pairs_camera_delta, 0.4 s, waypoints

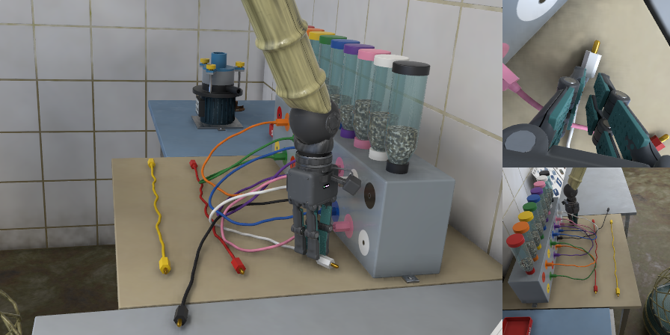R 109 139 1083, 1 96 29, -69 22 -70, 14. Base. Camera 503, 5 -95 -32

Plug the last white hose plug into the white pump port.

position x=-1 y=-9 z=-9 rotation rx=+0.3 ry=-7.3 rz=-1.4 grip=-14 | base forward=+0 left=+0 turn_left=+0.0
